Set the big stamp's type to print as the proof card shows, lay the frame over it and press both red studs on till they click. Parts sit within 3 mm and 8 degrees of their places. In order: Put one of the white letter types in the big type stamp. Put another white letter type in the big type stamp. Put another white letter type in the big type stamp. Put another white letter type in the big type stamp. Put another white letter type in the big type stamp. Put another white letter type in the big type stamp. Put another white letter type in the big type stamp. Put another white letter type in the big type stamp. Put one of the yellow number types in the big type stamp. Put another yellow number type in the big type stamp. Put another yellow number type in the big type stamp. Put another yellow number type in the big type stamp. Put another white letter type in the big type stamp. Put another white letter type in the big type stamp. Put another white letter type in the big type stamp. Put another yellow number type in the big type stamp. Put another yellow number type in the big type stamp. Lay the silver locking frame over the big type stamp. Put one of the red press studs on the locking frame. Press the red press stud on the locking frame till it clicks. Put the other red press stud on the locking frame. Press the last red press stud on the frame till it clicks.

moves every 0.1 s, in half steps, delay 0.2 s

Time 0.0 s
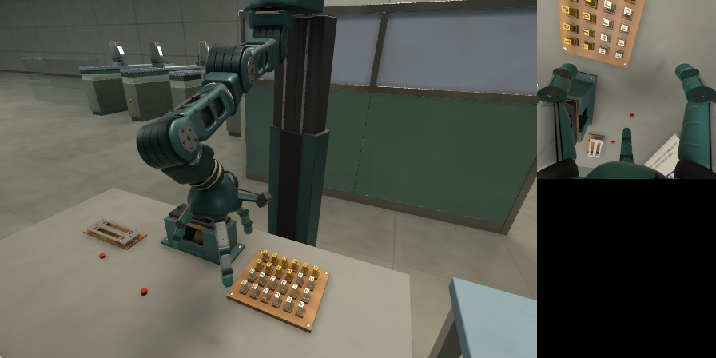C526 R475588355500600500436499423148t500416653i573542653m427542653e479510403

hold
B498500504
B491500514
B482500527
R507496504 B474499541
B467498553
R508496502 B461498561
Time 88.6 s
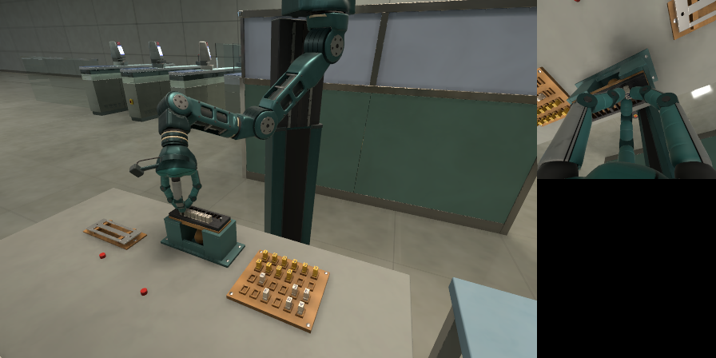C526 R444591399500600500482500598007t500489652i513507653m491505651e491551455

R502502501i493499497
R502498501i493499497
R502494501i493499497m501500500
R500490500i493499497m502500499
Ri494499498m503499499
Ri494499498m502499499
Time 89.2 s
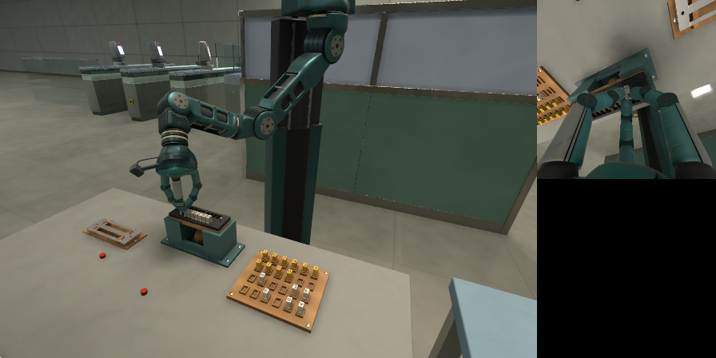C526 R444590399500600500482500598008t500489652i512507652m491505652e491551455

Ri494499498
Ri494499498
R500500500500498500500i494499498
R500500500500486500500i494499498
R500500500500474500500i494499498
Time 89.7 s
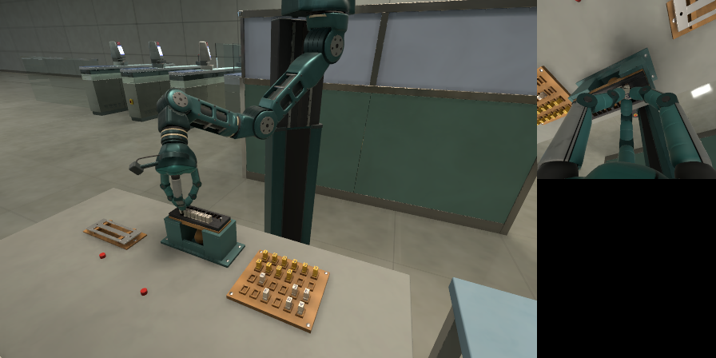C526 R444589399500600500482500598007t500488652i512507652m491505651e491550455

R500500500500470500500i494499497
R500498500498472499500i494499497
R500498500498482499500i494499497
Ri494499498
Ri494499498
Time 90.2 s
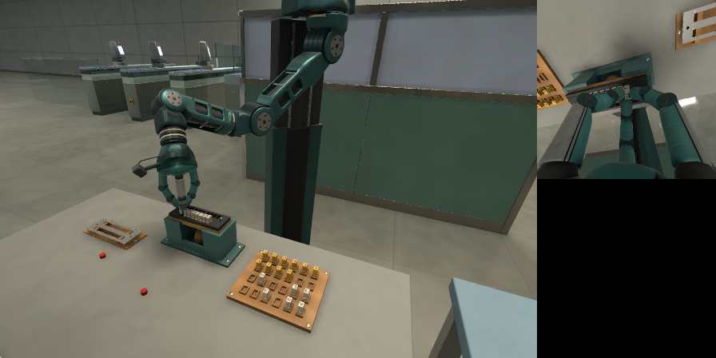C526 R444589399500600500462500593007t500488653i512507652m491505651e489547454

R502500499i494499498
Ri494499498
Ri494499498
R498500501501500496500i494499498
R497502503502500492500i494499497
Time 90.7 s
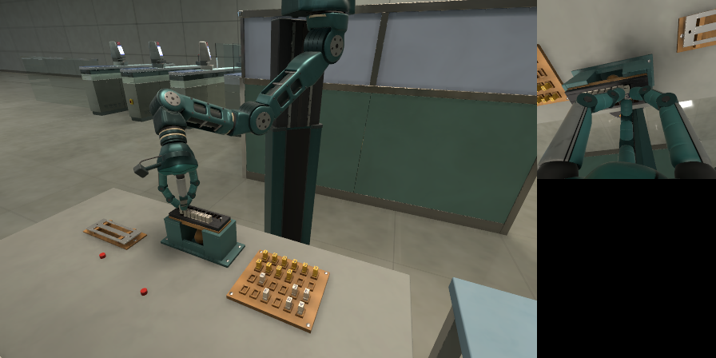C526 R444589399500600500459500591007t500488653i512507652m491505651e489547454

R497502503503500490500i494499497
R496502501503500488500i494499497
R496500499501500490500i494499498
R500502500i494499498
R502504501i494499498
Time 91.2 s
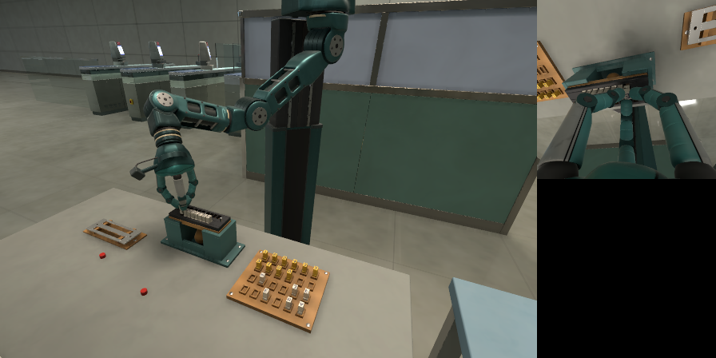C526 R444590399508600502459502591007t500488653i512507652m491505651e484541453

Ri494499498
R500502500i494499498
Ri494499498
R498502499i494499498
R498502499i494499498
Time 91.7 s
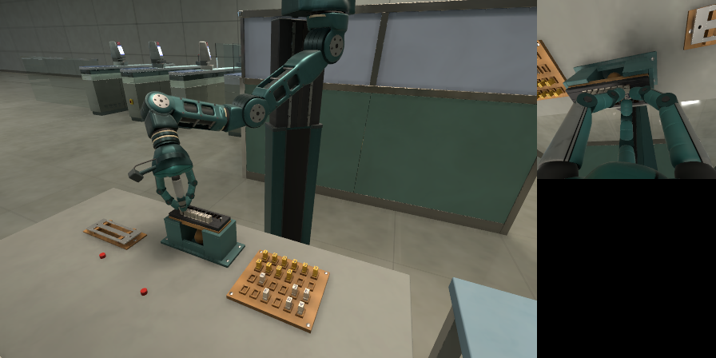C526 R444590399509600501459503591007t500488653i512507652m491505651e484541453

R498502499i494499497
R498502499i494499497
R498502499501500502500i494499497
R502504501500500506500i494499498
R506506502499500510500i494499498
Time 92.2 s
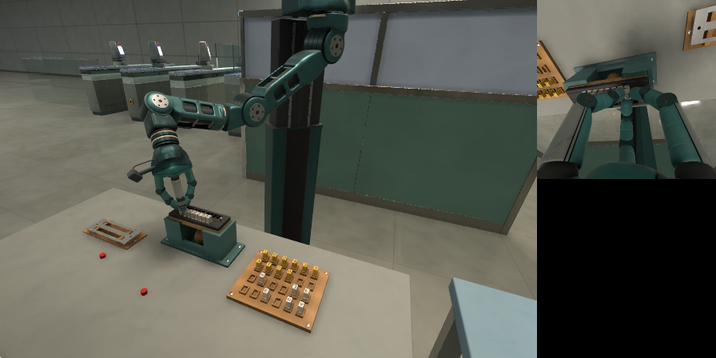C526 R443590399509600501459503591007t500489652i512507652m491505651e484540453

R508508502498500514500i494499498
R506508502499500512500i494499498
Ri494499498
R502508501i494499498
Ri494499498
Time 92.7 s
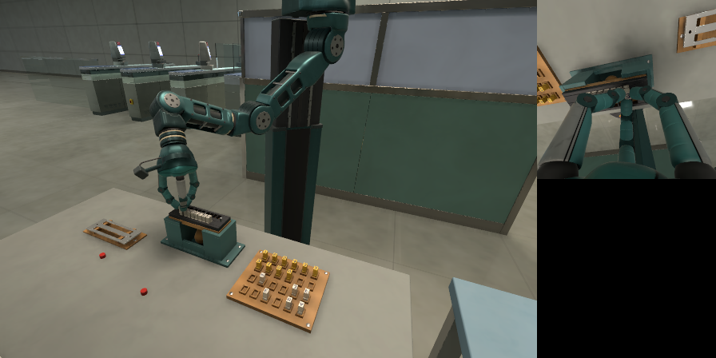C526 R444590399499600499459500591007t500489652i512507653m491505651e488547454

Ri493499498
R502506501i493499497
R502502501i493499497
R502498501i494499497
R502494501i494499497
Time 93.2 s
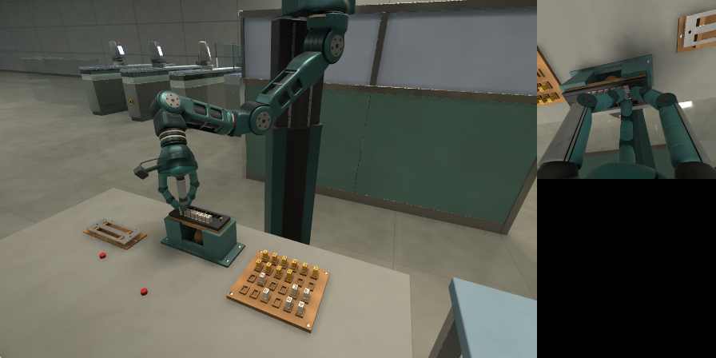C526 R444590399500600500459500591007t500489652i512507653m491505651e488547454

R502492501i494499497
Ri494499497
R500498500i494499498
Ri494499498
Ri494499498
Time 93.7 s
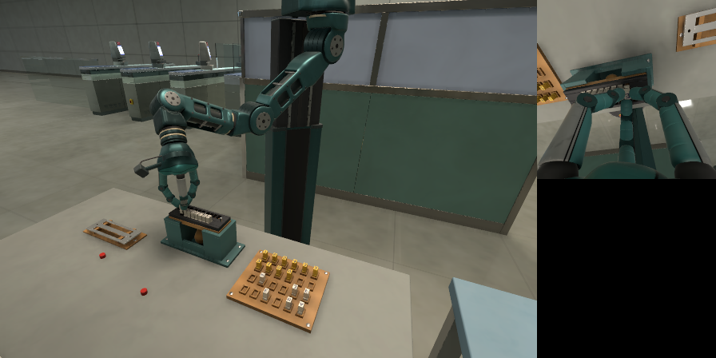C526 R444589400500600500459500591007t500488652i512507652m491505651e489547454

R500496500i494499498
R500492500i494499498
R496486505i494499497
R492484512i494499497
R483482524i494499497
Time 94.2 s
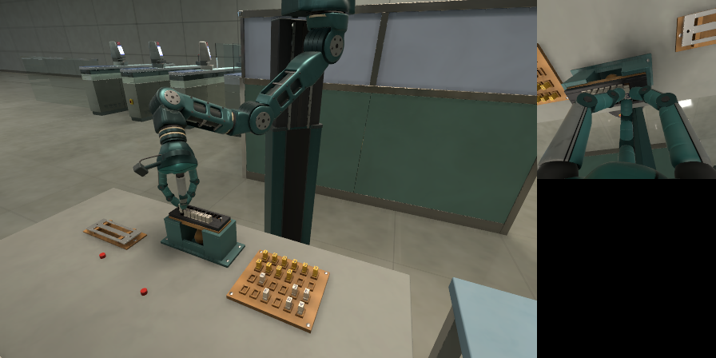C526 R444588400500600500459500591007t500488652i512507653m491505651e488547454

R473482538i494499498
R464486550i494499498
R457494561i494499498
R456510565i494499498
R458526563i494499498
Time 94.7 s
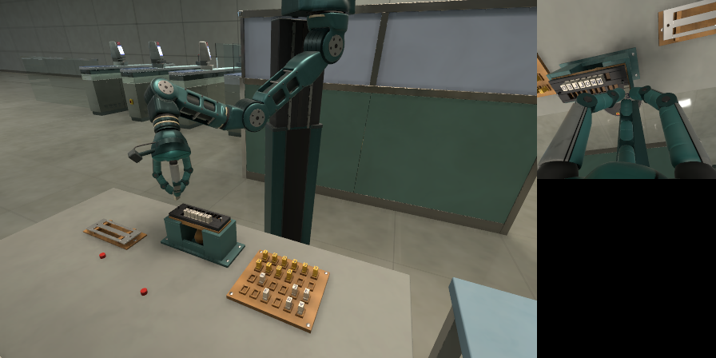C526 R436584411500600500459500591007t500488652i512507652m491505651e483545460

R463544554i494499498
R467558547i494499497
R473568538i494499497
R480572530i494499497
R486568521i494499498
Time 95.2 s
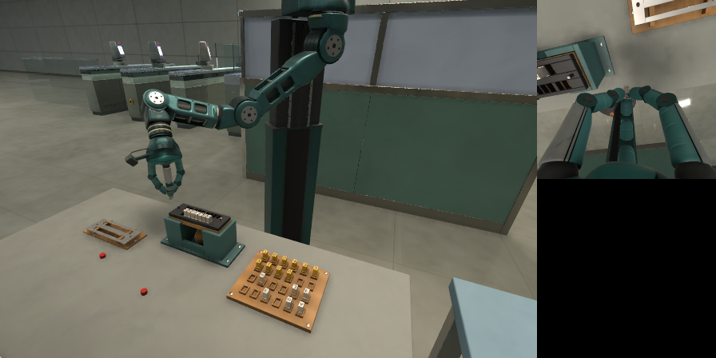C526 R426597425500600500459500591007t500488652i512507652m491505651e479545468

R490560514i494499498
R494548509i494499498
R497536503i494499498
R500526500i494499498
R500518500i494499498
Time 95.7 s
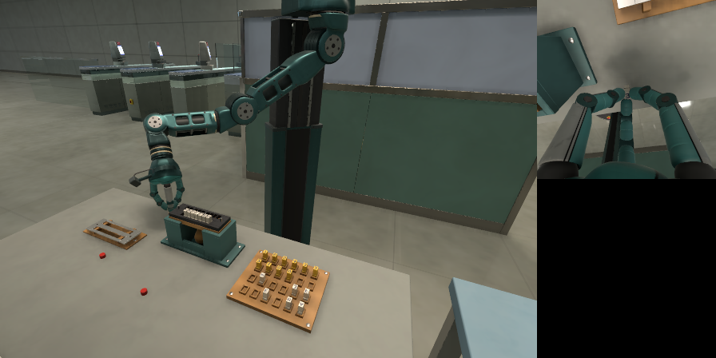C526 R423611429500600500459500591007t500488652i512507652m491505651e477543469

R500514500i494499497
R500508500i494499497
R500504500t500504498i494499497
R500504500i494499498
R500504500i494499498
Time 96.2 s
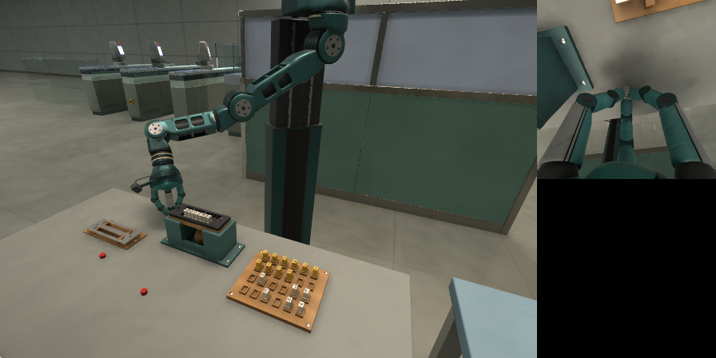C526 R423615429500600500459500591007t500488652i512507652m491505651e475540469

Ri494499498
Ri494499498
Ri494499498
Ri494499498
Rt500502499i497500499m501500500
Rt500501500i499500500
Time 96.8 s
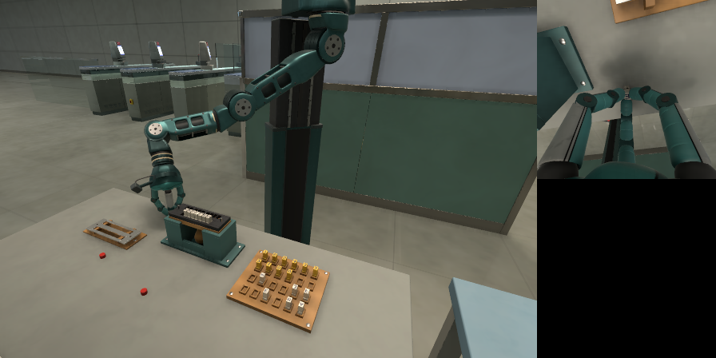C526 R423615429500600500459500591007t500488652i512507652m491505651e475540468

Rt500499500i501501500m499501500
Rt500498500i502501500m498501500
Rt500498500i502501500m497502500
Rt500497500i502501500m497502500
Rt500495500i504502500m495503501
Rt500495500i502501500
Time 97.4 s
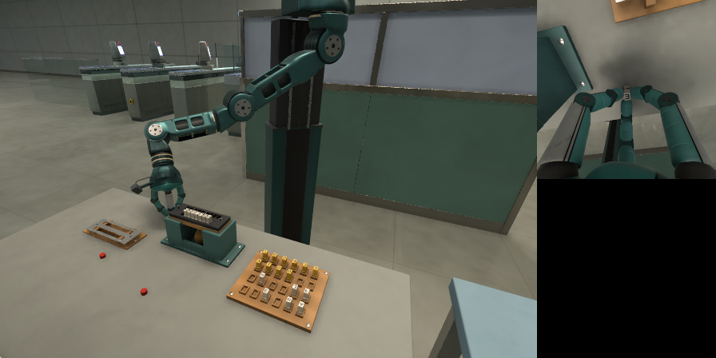C526 R423616429500600500459500591012t500486653i514508652m489506651e475540468

Ri502501500m496502501
hold
R500498500
R500494500
R500490500500504500500t500503499i497498499m503498499
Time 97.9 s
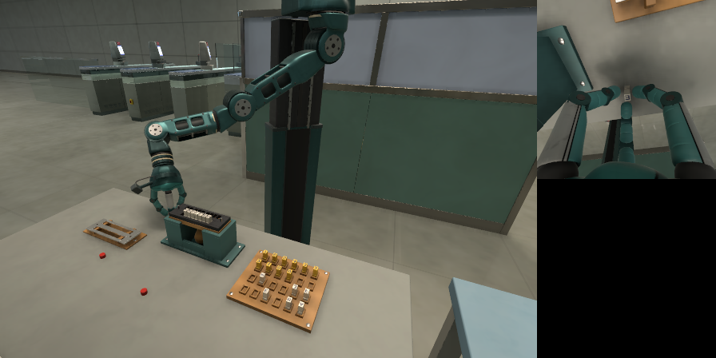C526 R423616429500600500459500591021t500481653i517510652m484509652e475540468

R502486501500506500500t500506498i493496497m507496497
R502484501499510502500t500502499i498499499m502499499
R502480499501516504500t500499501i501501501m498501501
R504478499501520504500
R504480499501524504500
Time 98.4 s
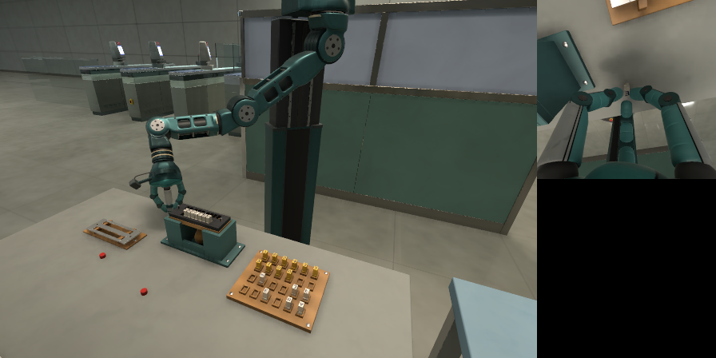C526 R423612429498600500467499594015t500484652i513508651m487508651e480547470

R502482499503524505500
R502484499503522505500
R502488499501518504500
R502492499501512502500
R500494500500508500500
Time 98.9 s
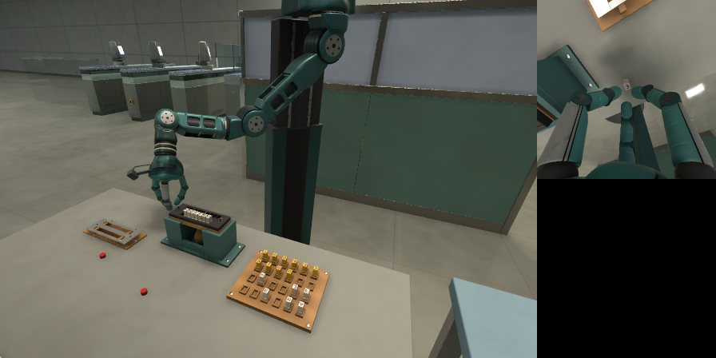C526 R424607429494600503487497599018t500482653i515509652m485509652e486554471

R500498500500504500500
hold
R500500500
hold
R500506500500506500500
R498516499500518500500
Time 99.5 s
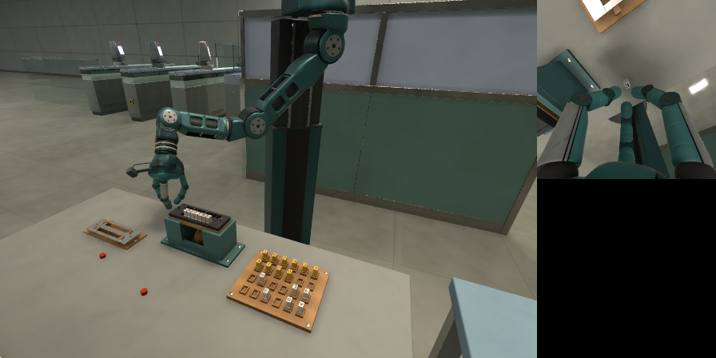C526 R424606428494600503491496600018t500482653i515509652m485509652e486555471

R498524499500520500500
R498526499
R500524500
R500522500
R500518500
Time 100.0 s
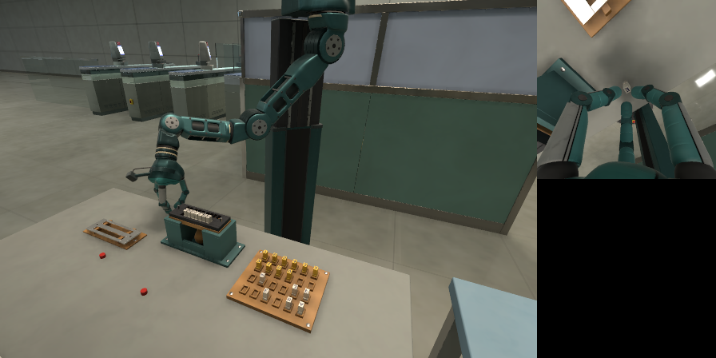C526 R424611428494600504501496600018t500482653i515509652m485509652e487556471

R500512500
R500508500
hold
hold
Rt500503500i498499500m502499500
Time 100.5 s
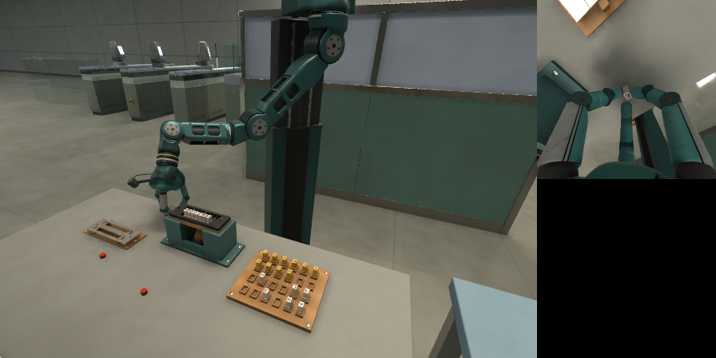C526 R424615428494600504501496600018t500482653i515509652m485509652e487556471

Rt500506500i496498500m504498500
hold
Rt500506500i496497500m504497500
Rt500501500i499500500m504497500
Rt500503498i497498498m503498498
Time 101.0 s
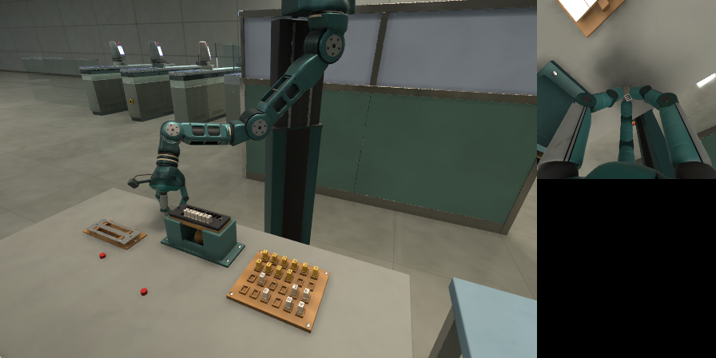C526 R424615428494600504501496600011t500488653i512507653m488507653e487556471

Rt500504497i495497497m504498497
hold
hold
hold
R500484500
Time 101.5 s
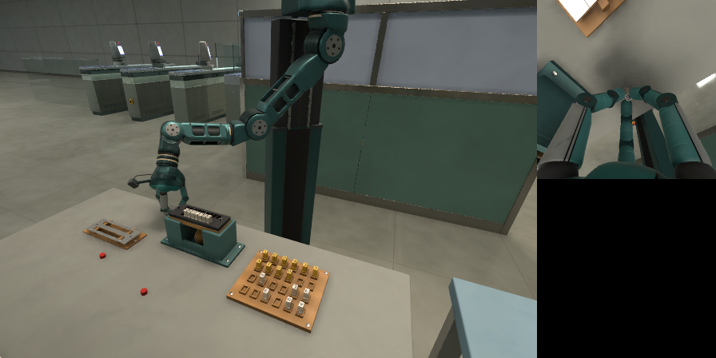C526 R424615428494600504501496600009t500488652i512507653m489507652e487556471

R501468498
R504454495
R506442491
R510426486499498498500
R515418481499496498500
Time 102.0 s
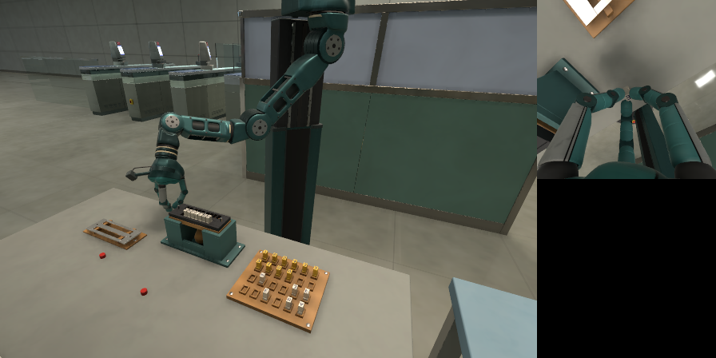C526 R424606427494600503501497600009t500488652i512507653m489507652e488556470

R520422472499494498500
R526434464499494496500
R532448453499494496500
R536462445499494496500
R541476441499494496500
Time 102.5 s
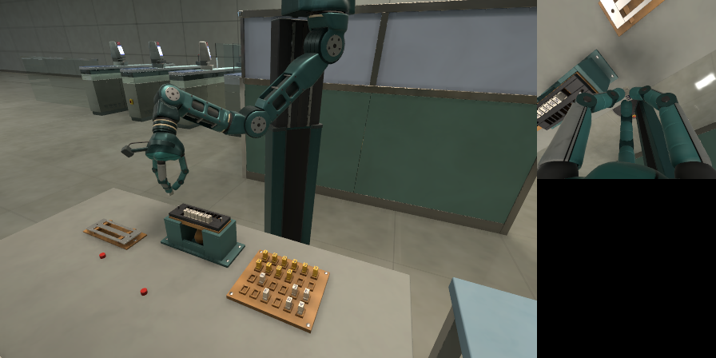C526 R429588420496600502497498600009t500488652i512507653m489507652e486553466

R544486437499496496500
R543496441499496498500
R536504450499496498500
R527510462499496498500
R518512474
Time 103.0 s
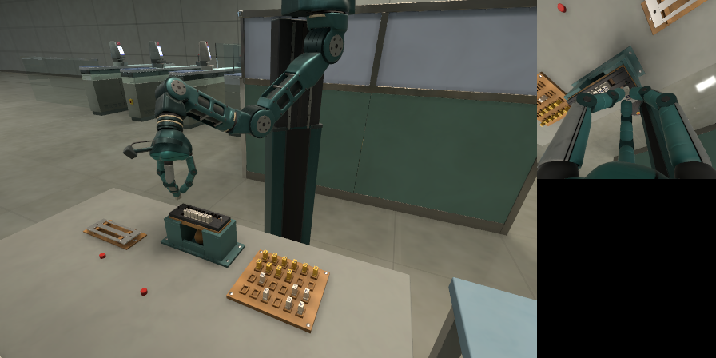C526 R441583404499600501492499600009t500488652i512507653m489507652e489550458

R510516486
R503520497498500499500
R499518502
R499512502
R500508500
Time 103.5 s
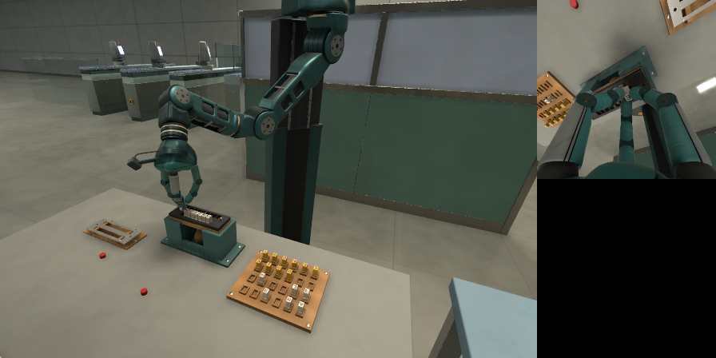C526 R444588399500600500490500600009t500488652i512507653m489507652e492551455

R500506500
R500504500
hold
hold
R500500500
